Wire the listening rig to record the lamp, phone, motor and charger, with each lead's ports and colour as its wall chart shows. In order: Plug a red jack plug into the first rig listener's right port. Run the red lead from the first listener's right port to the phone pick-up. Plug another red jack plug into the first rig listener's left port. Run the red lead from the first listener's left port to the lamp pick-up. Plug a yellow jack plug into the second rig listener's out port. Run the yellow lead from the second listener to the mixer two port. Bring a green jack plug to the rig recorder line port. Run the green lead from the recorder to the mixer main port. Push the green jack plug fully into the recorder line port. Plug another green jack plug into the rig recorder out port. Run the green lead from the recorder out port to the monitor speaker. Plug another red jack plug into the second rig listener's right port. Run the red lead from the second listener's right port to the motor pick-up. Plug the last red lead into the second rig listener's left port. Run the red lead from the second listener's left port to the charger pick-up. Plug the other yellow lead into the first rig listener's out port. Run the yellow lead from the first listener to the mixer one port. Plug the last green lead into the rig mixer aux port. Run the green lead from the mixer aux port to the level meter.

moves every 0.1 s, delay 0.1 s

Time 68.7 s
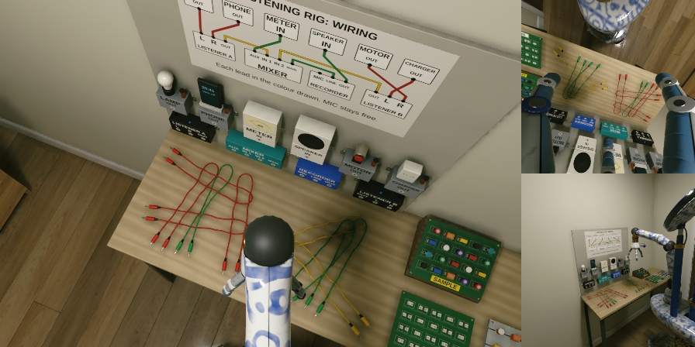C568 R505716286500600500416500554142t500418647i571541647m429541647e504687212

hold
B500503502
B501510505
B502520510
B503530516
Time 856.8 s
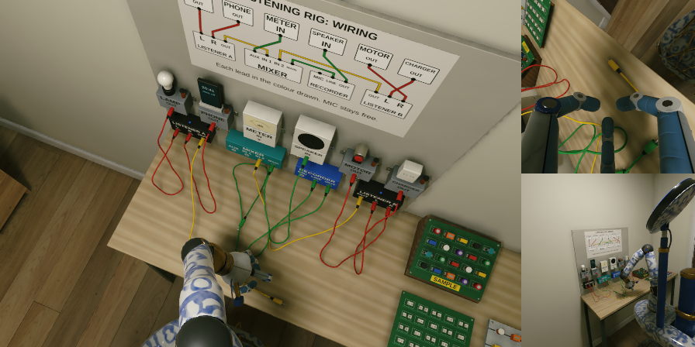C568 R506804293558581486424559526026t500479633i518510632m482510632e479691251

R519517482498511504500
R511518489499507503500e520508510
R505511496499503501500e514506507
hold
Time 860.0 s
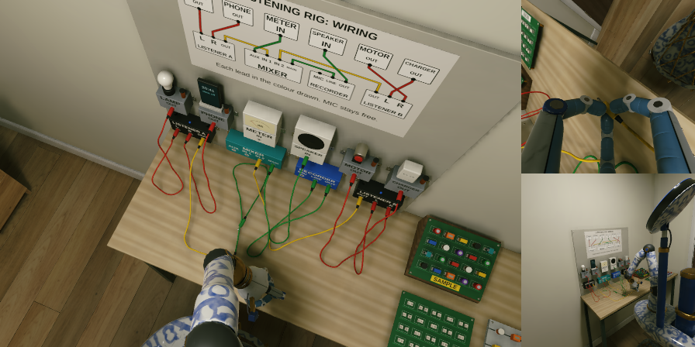C568 R512807285554582481423557529009t500488630i512504632m488505632e482691249

R479448516500488498500i489496492m511497493
R477444517500486498500t500502499i488496491m512497492
R477443517500484498500t500502499i487496490
R477443517500483497500t500503499i486496490m513496491
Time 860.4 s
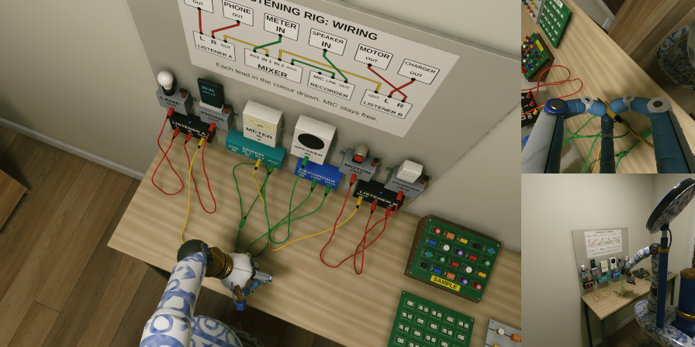C568 R503784292558581493420558514008t500489630i512504632m488505632e461686232

R476442518501482497500i485495489m514496490
R477442518501481498500i485495488m514495489e475507469
R477442517501481497500i484495488m515495489e483507474
R477443519501480497500e493505480
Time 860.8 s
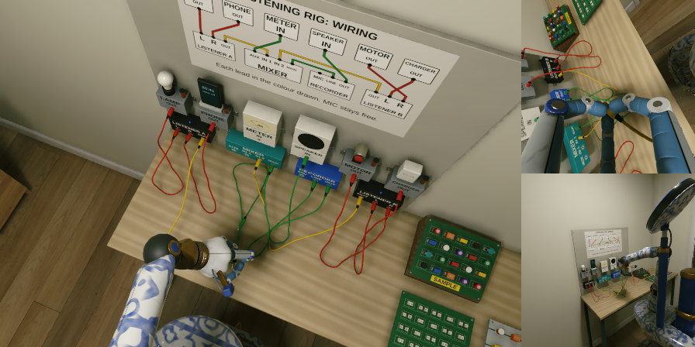C568 R492758301560579511421561492008t500490629i512504632m489506632e446689216

R478447523501479497500
R481464534501479497500i483497487
R485486546501479497500m515494488
R494514550501479497500
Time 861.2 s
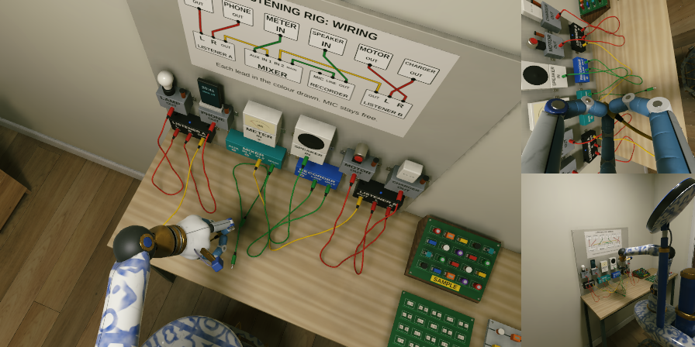C568 R483740314557576531430565470007t500490629i512503632m489506632e446690212

R501536546501479497500t500501501
R505547543502480497500
R507550542502480497500i482498487
R507551541502481498500
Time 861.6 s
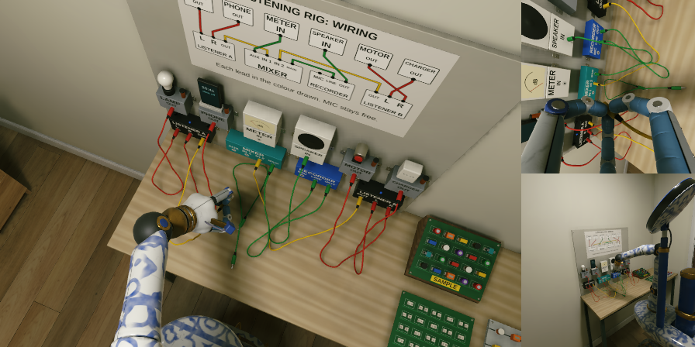C568 R484758337548573549448568449007t500490630i512503632m489506632e459686229

R507551540502482498500
R507551541502482499500
R506550540502484499500
R506547539502486499500t500500501i482498486m516494487
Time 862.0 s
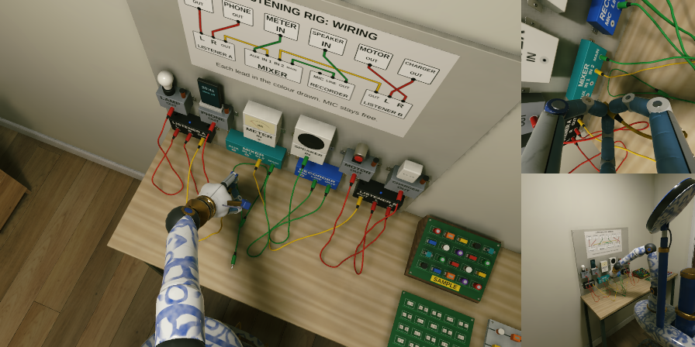C568 R486777353537571559462570440007t500490630i512503632m489506632e471688244

R506540537502488499500
R507530532502492500500e525521536
R507521526501495500500e520518527
R507513523501497500500t500500502
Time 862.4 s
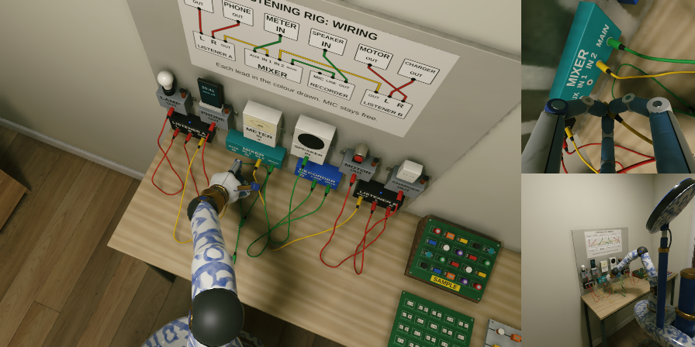C568 R489792368529570565472571436007t500490630i512503632m489506632e483697263

R507507520501498500500i482499486
R505504511t500499502
R502501503i481499486
hold
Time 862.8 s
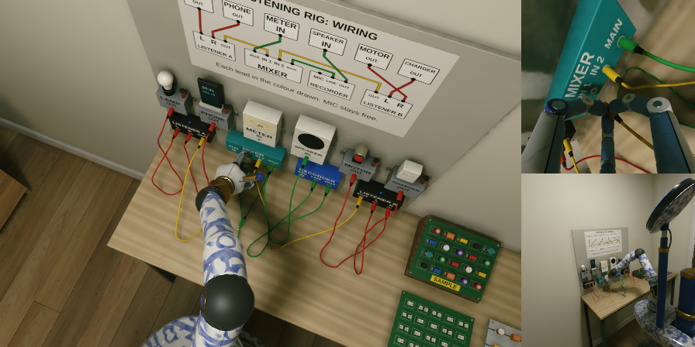C568 R491795375528570566473572436008t500489631i512504632m488506632e488701270

hold
R503504504505499498500m515495487
R504507507508498496500i482499486m515495488
R502505505506498497500
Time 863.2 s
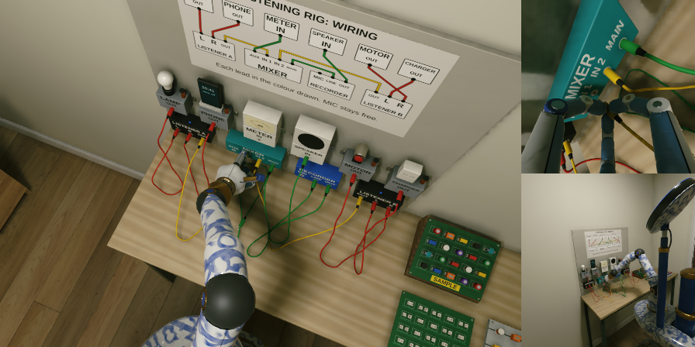C568 R492796376529565571477576440008t500489631i511504632m488506632e489703272

Ri483499487
R500499500501500500500t500507495i486494491m514493491
hold
R500500500500501500500
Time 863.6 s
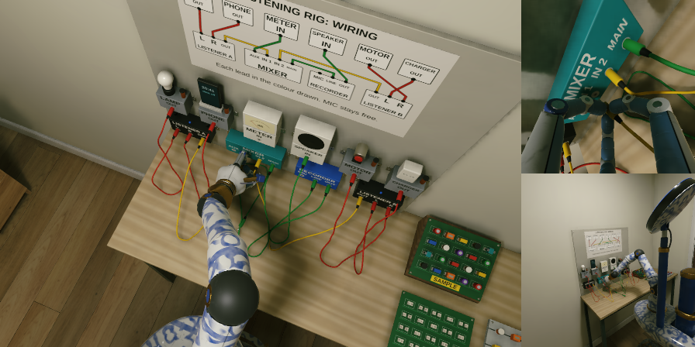C568 R492797377529563573478578442007t500490630i511504632m488506632e490704272

R501498502502507500500
R501496504504513500500t500504499m514493490
R501497504503509500500t500503500
R501499503501503500500i486496490m513494490
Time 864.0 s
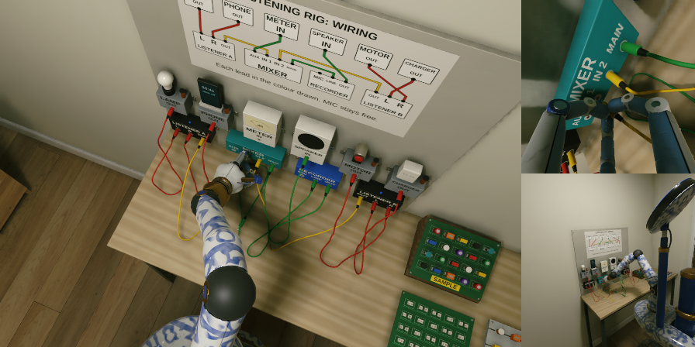C568 R493796378537560571471580447005t500493627i511503633m489505633e488704274

R502499503t500501501i487496491m512494491
R501498504t500500501i488497492m511494492
Rt500499502i489497493m509495493
Rt500498503i490498494m508495495
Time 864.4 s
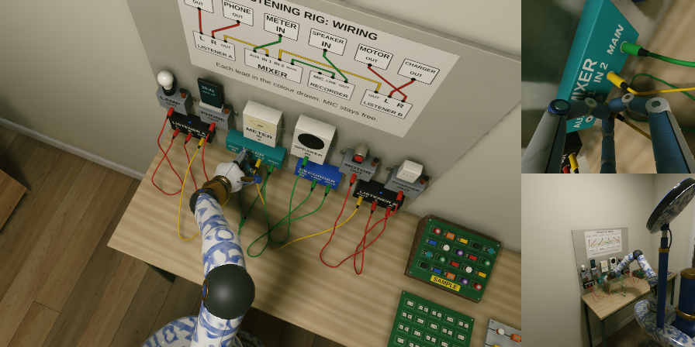C568 R493795379538560570470580448004t500494627i512503633m489507633e488705275

R502499503i491498494m507495495
Rt500498503i491499495
Rt500498502i492499495m506495496
Rt500498502m506496496
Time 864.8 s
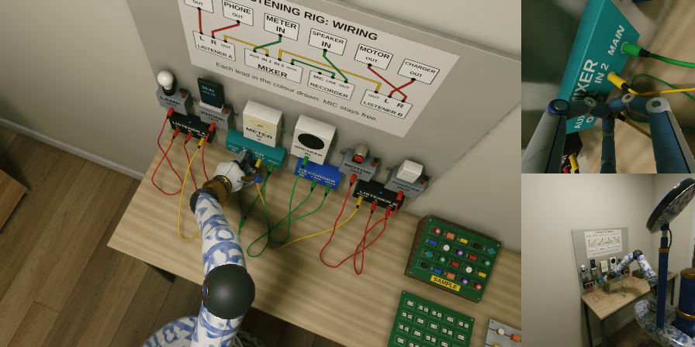C568 R493795379538560570470580448006t500493629i512503634m489507633e488705275

Ri492499496
R501499502503500499500
R501498501507500497500
R501498501510500496500
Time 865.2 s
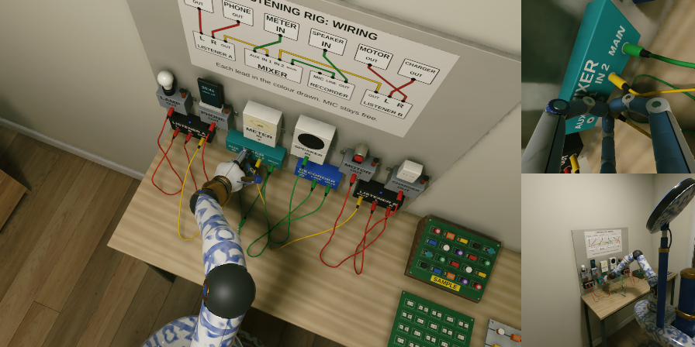C568 R493795379539557572471582450007t500491630i512504634m489507633e488705276

R500500501511500495500i493499496m506496496
R500500502509500496500
R501500503
R502499503
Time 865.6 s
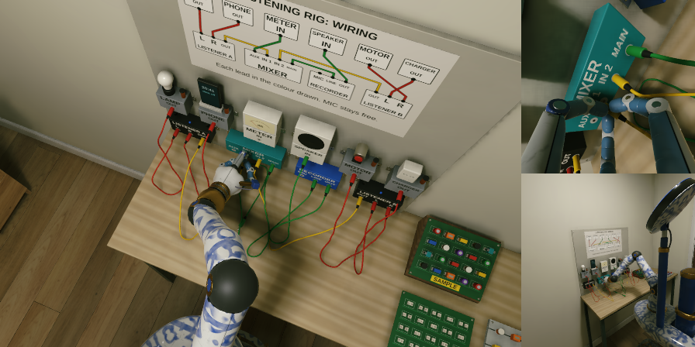C568 R493794380542545579476589462007t500491630i511504634m488506634e489707278

R502499503i492498495
Rm507496495
R501502502t500499502m508496495
hold
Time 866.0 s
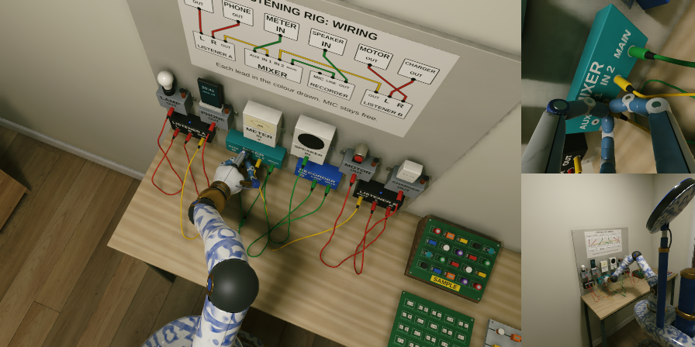C568 R494794380542544579476590462006t500492629i511504634m488506634e490708278

R501501502
hold
hold
R499499498m507497495
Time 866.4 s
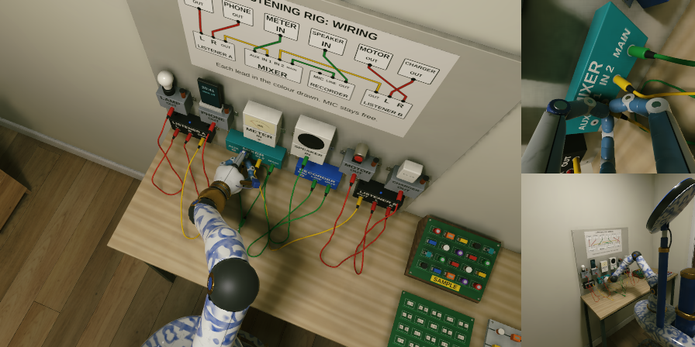C568 R494795381542545579476590462006t500493628i511504634m488506634e490708279

R498499494i493498496
R497500490t500498502
R496501489i493499496m506497496
R497500493i494499497m505498497
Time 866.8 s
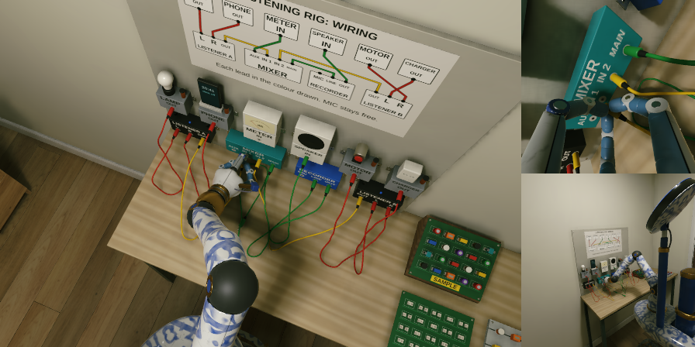C568 R493794377542545579476589462006t500491630i511504634m488506634e489707277

Ri494500497
Rt500499502
Ri495500497
Rt500499501
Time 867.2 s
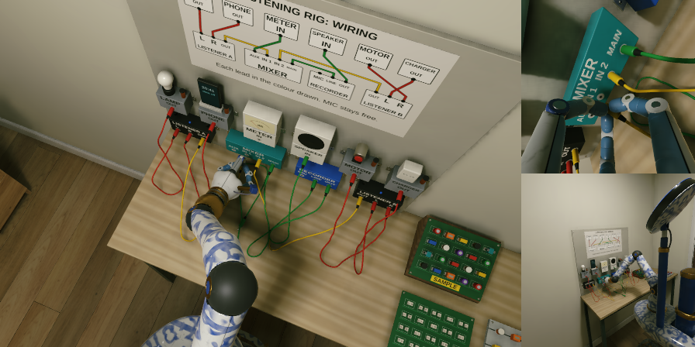C568 R492794376542545579476589462007t500491631i511504634m488505634e489706277

Rm504499498
R499500499t500499501
Rt500499501i496500498
R499499500
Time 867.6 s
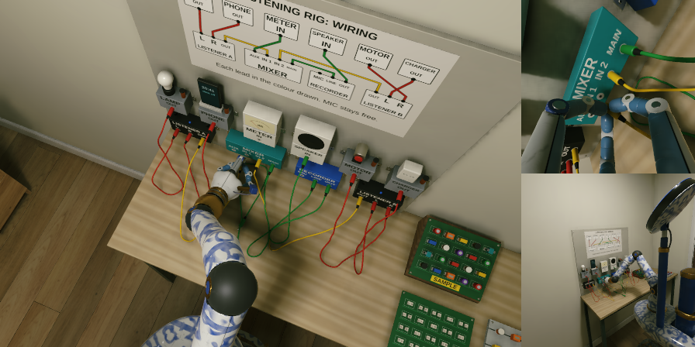C568 R492795376542545579476589462008t500490631i511504634m488505634e489706277

hold
Ri497500498m503500498
hold
R499500495500499500500t500502499i494498496m506498496
R497499488499498500500t500505497i490496493m510495493
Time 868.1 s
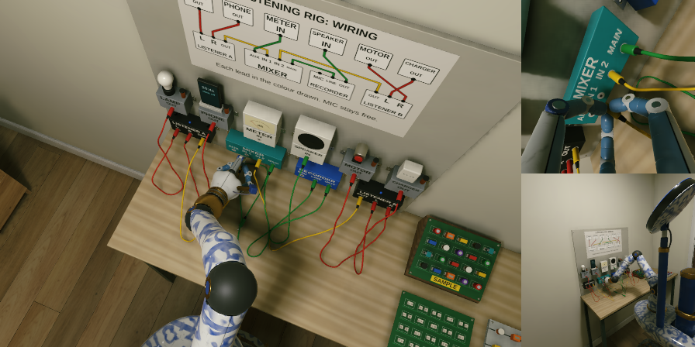C568 R492794376542545579476589462008t500490632i511504634m488506634e489706277

R495497480497496500500t500508494i485493488m514492489
R493497473496495500500m515492488
R491498467495496501500t500504498i484494488
R488498462494497502500
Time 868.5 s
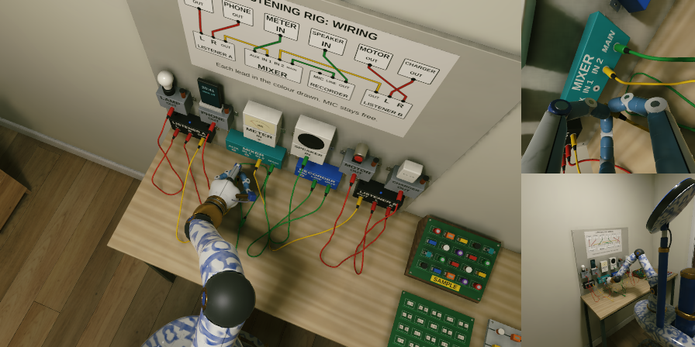C568 R489794368537547580479588458003t500495627i511502634m488504633e488702270

R485500460492501503500t500501501
R484502460491506504500
R483504461490508505500
R482506461489509505500
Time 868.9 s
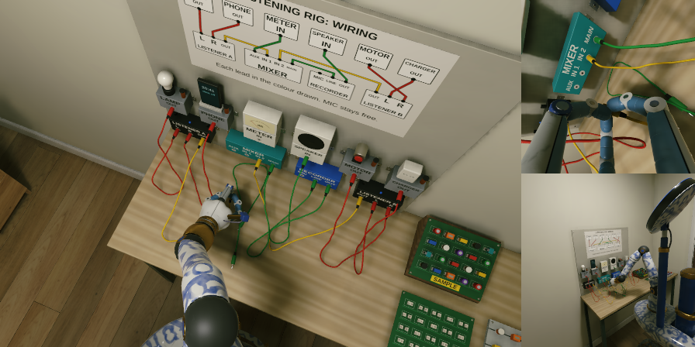C568 R483794351536557574474582450002t500496626i511501634m489504633e480694258

R480510462489511506500
R479513465489514507500
R478517467489516508500
R477520469490516508500
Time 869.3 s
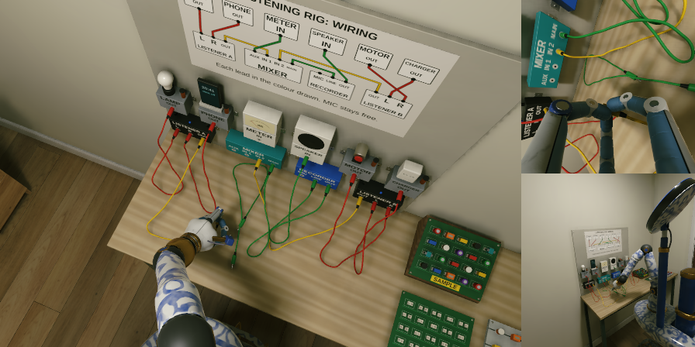C568 R475798334541570558458571444002t500496626i511501634m489504633e472690252

R480524474491515507500
R484525481492512506500
R489525489494509505500e508513529
R495522496497507503500e509514527
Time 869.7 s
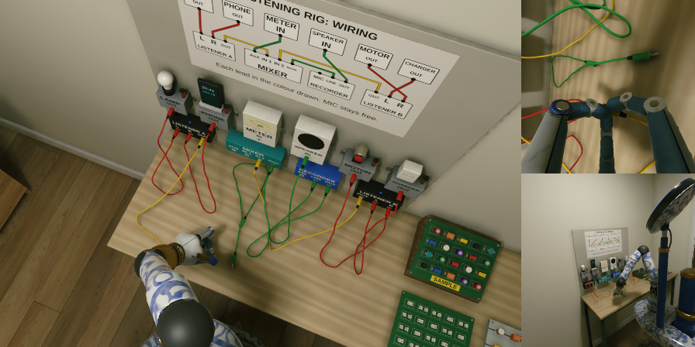C568 R466808322544580540440560447002t500496626i511500634m489504633e471693259

R500519502498505502500
R505516505
R509512507
R509508507
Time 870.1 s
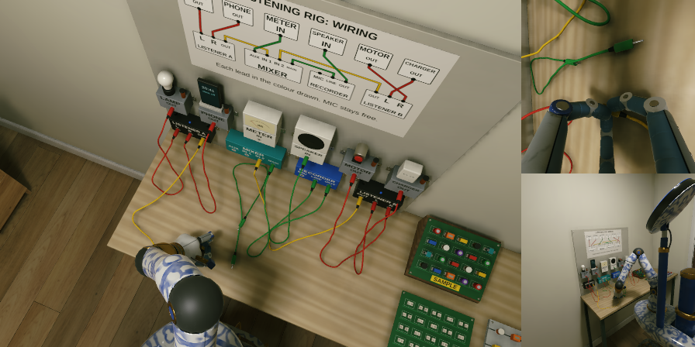C568 R466817322545583534434556450002t500496626i511500634m489504633e475698270

R506504505
R503502502
hold
hold
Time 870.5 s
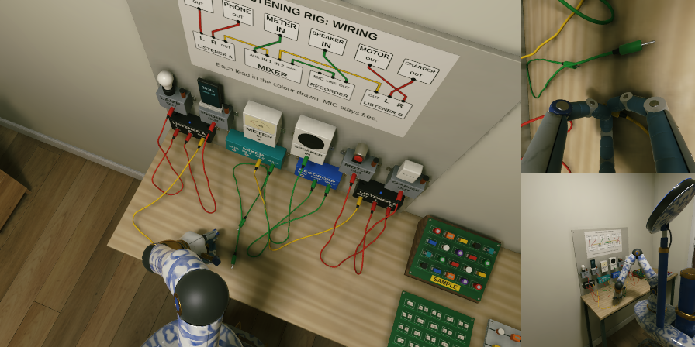C568 R469819324544583534434556449002t500496626i511501634m489504633e476700272

hold
Rt500499502i487496490m513495491
Rt500493504i495501494m505500495
Rt500486506i504506498m496505498
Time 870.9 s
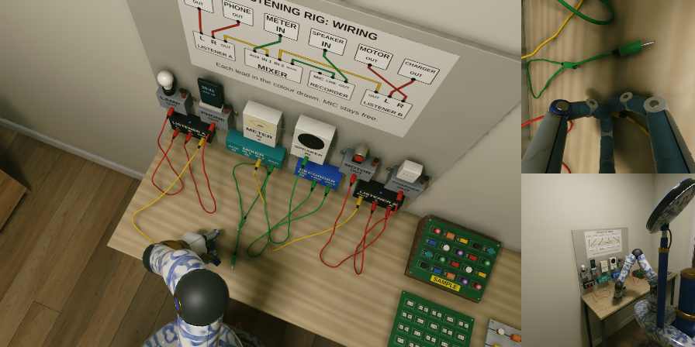C568 R469819324544583534434556449003t500495626i512500634m489504633e476700272

Rt500484506i508508499m493507499
Rt500487504i508508500m492506500
Rt500495501i505506501m495504501
Ri501503501m498501501
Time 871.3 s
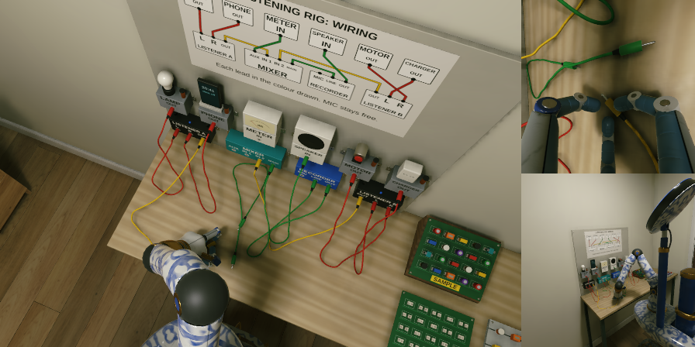C568 R469819324544583534434556450025t500479632i519508632m482510632e476700272

Ri499501500
hold
hold
R501499498500507500500
